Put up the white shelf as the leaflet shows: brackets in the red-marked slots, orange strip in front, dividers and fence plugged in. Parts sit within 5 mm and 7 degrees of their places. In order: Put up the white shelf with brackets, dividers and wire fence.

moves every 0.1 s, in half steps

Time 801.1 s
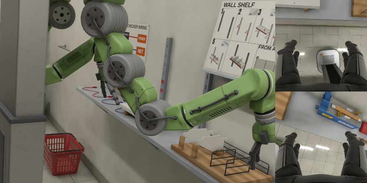C511 R606581466545588513570474434126t518426647i518574647m482574647r482426647e518563488 L480581620537592515546497411126t518574647i518426647m482426647r482574647e396563585

R498498500 L498500500
B499504500
B496515500
B491529500
B487541499
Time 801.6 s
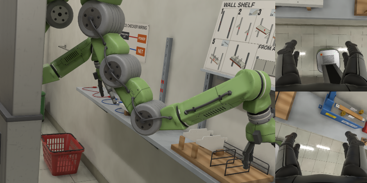C511 R601582470545588513570474434126t518426647i518574647m482574647r482426647e512563493 L475581625536592516545497411126t518574647i518426647m482426647r482574647e391563589

B485550499
B484555499
B484554499
B485549499
B487541500
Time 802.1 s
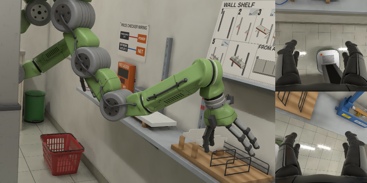C511 R576580490546588513570473433126t518426647i518574647m482574647r482426647e490563511 L450581645537592515545496411126t518574647i518426647m482426647r482574647e369563609

B491529500
B496515500
hold
hold
hold
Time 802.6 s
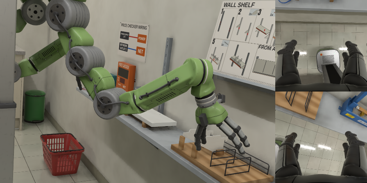C511 R572581493546588513570474433126t518426647i518574647m482574647r482426647e484563516 L447581648537592515545497411126t518574647i518426647m482426647r482574647e362563614

hold
hold
R493492507496498499500 L493500507t500499500i500501500m500501500r500499500
R501498514477492496500t500506500i500494500m500494500r500506500 L506502511507498496500t500494500i500506500m500506500r500494500
R511502522456484494500t500512500i500489500m500489500r500511500 L521504514517496493500t500488500i500512500m500512500r500488500
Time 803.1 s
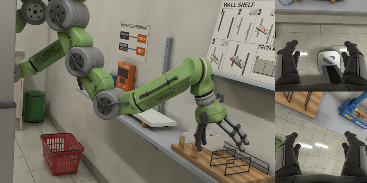C511 R573581495547588504572465440123t518430647i518570647m482570647r482430647e483563518 L448581650538590519546500411123t518570647i518430647m482430647r482569647e362564614

R517504533442478493500t500511500i500489500m500489500r500511500 L530508518523494491500t500489500i500511500m500511500r500489500
R516502538436474494500t500509499i500490499m500490499r500511499 L536510526525494491500t500491500i500511500m500511500r500489500
R510500541432472495500t500506500i500489500m500489500r500511500 L536510528526494489500t500494500i500511500m500511500r500489500
R506498542429472494500t500505500i500489500m500489500r500511500 L536510528530492486500t500495500i500511500m500511500r500489500
R504496540429472494500t500505500i500488500m500488500r500512500 L533512524531492482500t500495500i500511500m500511500r500489500
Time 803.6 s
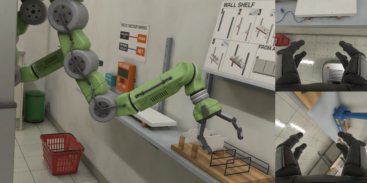C511 R577582503554578468578440485094t518443647i518553647m482553647r482447647e477570534 L458584657543580541552515416093t518557647i518447647m482447647r482553647e363568619

R502496540430472496500t500507500i500489500m500489500r500511500 L531514520531494480500t500493500i500511500m500511500r500489500
R500496541430472498500t500508500i500489500m500489500r500511500 L530514518533494479500t500492500i500511500m500511500r500489500
R498498539430472498500t500509500i500488500m500488500r500512500 L530514518533494479500t500492500i500511500m500511500r500489500
R496496540432472497500t500509500i500488500m500488500r500512500 L526514519530496478500t500491500i500512500m500512500r500488500
R496496540432470497500t500509500i500488500m500488500r500512500 L520516518530498476500t500491500i500505500m500505500r500495500
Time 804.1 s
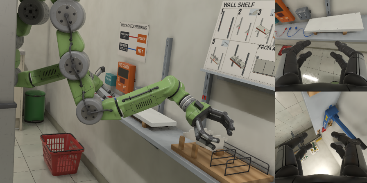C511 R578579514570542442571451551061t518457647i518534647m482534647r482466647e463577542 L468587663554553565561528426061t518543647i518466647m482466647r482534647e359572623

R493492538433468499500t500509500i500489500m500489500r500510500 L514516518530500476500t500491500i500505500m500505500r500495500
R491494536433468499500t500511500i500495500m500495500r500506500 L512514518530502476500t500489500i500504500m500504500r500496500
R493492536433468499500t500512500i500496500m500496500r500504500 L512512518530504476500t500497499i500508498m500508498r500492498
R493492538433468501500t500503500i500494499m500494499r500506499 L512512518530506476500t500487497i500523494m500523494r500477494
R491490538431468503500t500511497i500480494m500480494r500520494 L510508520531510480500t500498500i500501500m500501500r500499500
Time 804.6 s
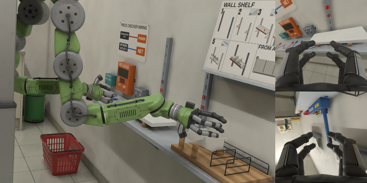C511 R577576525587507451550498587036t518470647i518523646m482523646r482477646e448580542 L472590669565520574566534433031t518528645i518481644m482481644r482519644e355573623

R491488538432468505500t500504500i500501500m500501500r500499500 L508504521531512482500t500499501i500493502m500493502r500507502
R491488538432468505500t500510498i500493498m500493498r500507498 L508502519532514487500
R491488538431470503500t500499501i500510502m500510502r500490502 L507500517532516496500
R492488540431470503500 L507498515531516504500
R492486544433472503500m500507502r500492502 L509498513531514510500
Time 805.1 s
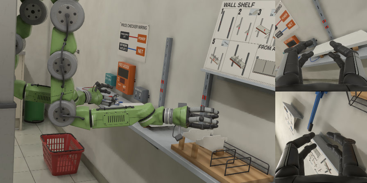C511 R575572538597489480523557579031t518476646i518523646m482523646r482477646e439581540 L475589674575496566558551437044t518530647i518470647m482470647r482530647e354574617

R493486546431472503500i500503501m500503501 L511496512530514517500
R495488546433472503500 L511494512527512521500
R494490534447478500500 L508494509520510518500
R495492525459484500500 L505494507515508513500
R496492521465488501500e498482500 L504494507513506512500e503502493
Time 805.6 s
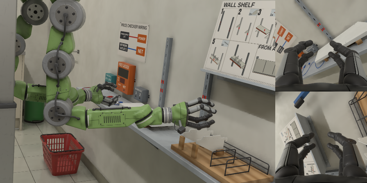C511 R574570549599487506509590543034t518475646i518525647m482525647r482475647e435580540 L478589676582496557542571444044t518530647i518470647m482470647r482530647e357575612

R496490523467488500500e498472500 L504494507511506512500e503504495
R494488532457482498500e500472500 L507494513513508516500e512502487
R492488542440476498500 L507494517519512523500
R493490546432474497500 L508492521522514526500
R495492546430472498500 L509492523522514526500
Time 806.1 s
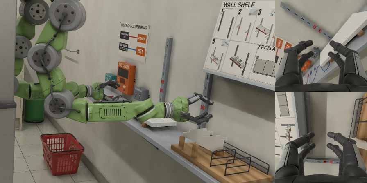C511 R573568560595495530507600494034t518475646i518525647m482525647r482475647e436574540 L481587680587504549522586454044t518530647i518470647m482470647r482530647e361575609

R494494544432472497500 L507494527518514527500
R492494544432470495500 L506492529518516529500
R492492544430470496500 L504490532516516529500
R492490544432472497500 L502490532514514530500
R491490545432472497500 L502488532513514532500
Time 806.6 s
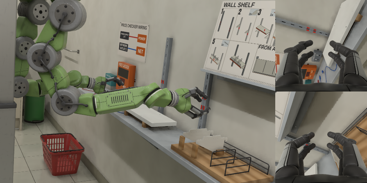C511 R571568573584519551520576438034t518475646i518525647m482525647r482475647e441570540 L483585688590521538491594468044t518530647i518470647m482470647r482530647e370577610

R490488543430472498500 L502486532513512534500
R488488543431472500500 L502484528511506533500
R487488545431474500500 L503484524507502533500
R484486544431476500500 L504484520506498529500
R484486542433478499500 L503486514505496524500
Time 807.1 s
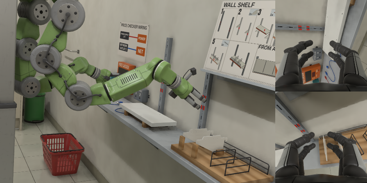C511 R567566585573551546540523411034t518475646i518525647m482525647r482475647e451565542 L484582695582544537463590476044t518530647i518470647m482470647r482530647e380578619

R484488534445484499500 L502488508504496520500
R487492525459488500500 L501490506503496516500
R493494514478492500500 L500494502502498508500
R497496505 Le502484502
hold
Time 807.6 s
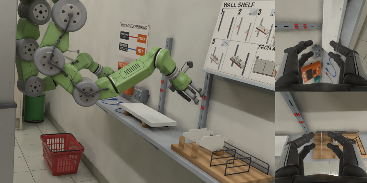C511 R565565590570561537547499412034t518475646i518525647m482525647r482475647e456562546 L484581696577550540456586476044t518530647i518470647m482470647r482530647e383578622

R498498498
hold
hold
R498502500 L498502500
R498510500e500512500 L498510500e502512502
R498526498e500528500 L498524500e502528502
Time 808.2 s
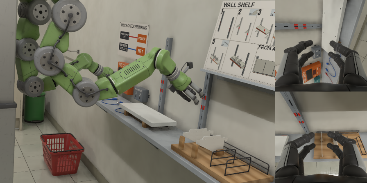C511 R565566590570561537547500412034t518475646i518525647m482525647r482475647e456563546 L484582696577550540456586476044t518530647i518470647m482470647r482530647e383579622

R498540498e500540500 L500540498e500540502
R498550498e498546500 L500550498e500542498
R498548498e498544500 L498548498e500542498
R500542498e500542500 L498542500e500542500
R498540498e500542502 L498542500e502542502
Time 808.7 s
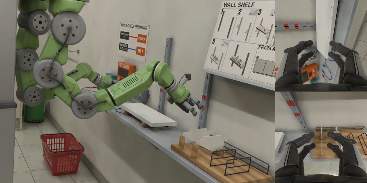C511 R565579590570561537547500412034t518475646i518525647m482525647r482475647e456574546 L484595696577550540456586476044t518530647i518470647m482470647r482530647e383590622

R498538500e502540502 L498540498e502542502
R498540500e500542502 L498540498e500542502
R498538498e502542502 L498538498e502542502
R498528498e504538501 L498530498e505542503
R498514498e504524501 L498514500e505526505
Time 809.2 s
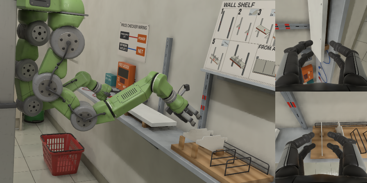C511 R565589590570561537547500412034t518475646i518525647m482525647r482475647e456586546 L484605696577550540456586476044t518530647i518470647m482470647r482530647e383602622

L500502500
hold
L498500498
hold
R500500500t500501500i500499500m500499500r500501500
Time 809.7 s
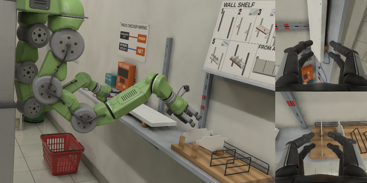C511 R565590590570561537547500412034t518475646i518525647m482525647r482475647e456587546 L484606696577550540456586476044t518530647i518470647m482470647r482530647e383603623

R511512504t500504500i500495500m500495500r500505500
R524526509t500504500
R531536512t500504500i500495500m500495500r500505500
R534540516t500504500i500495500m500495500r500505500
R532540518t500504500i500495500m500495500r500505500
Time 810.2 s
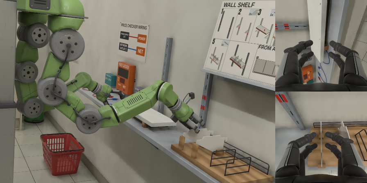C511 R573598593569562537547500412021t518482646i518518647m482518647r482482647e460587547 L484606696577550540456586476044t518530647i518470647m482470647r482530647e383603623

R532538516500502500500t500504500i500495500m500495500r500505500
R529536515t500504500i500495500m500495500r500505500
R525530513t500504500i500495500m500495500r500505500
R514518509t500504500i500495500m500495500r500505500
Rt500504500i500495500m500495500r500506500
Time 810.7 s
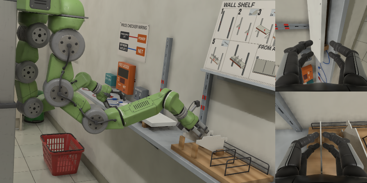C511 R580606597570562536546500411007t518488646i518511647m482511647r482489647e465587550 L484606696577550540456586476044t518530647i518470647m482470647r482530647e383603622

Rt500504500i500495500m500495500r500506500
Rt500504500i500495500m500495500r500506500
Rt500504501i500495500m500498500r500501500
Rt500501499i500497498m500496498r500505498
Rt500512493i500480489m500479489r500522488
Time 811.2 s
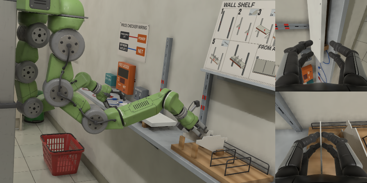C511 R579606597570562536546500411000t518491647i518507647m482508647r482492647e465588550 L484606696577550540456586476044t518530647i518470647m482470647r482530647e383603622

Rt500523486i500466477m500465477r500536476
Rt500528482i500460470m500459469r500542468
R498498498
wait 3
R498496498
hold
hold
R496464499
